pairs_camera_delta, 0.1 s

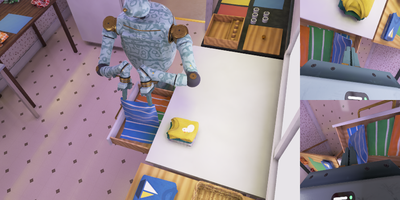R -163 -13 1694, -5 88 48, 37 -43 82, 2. L 1 21 1645, 17 90 39, -36 43 -83, 2. Base. Camera 2279, -11 -61 -79

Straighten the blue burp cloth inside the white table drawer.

R: position x=-3 y=+11 z=+13 rotation rx=+1.0 ry=-0.4 rz=-1.7 grip=+2 | L: position x=-1 y=+7 z=+13 rotation rx=+1.1 ry=-0.4 rz=-1.8 grip=+1
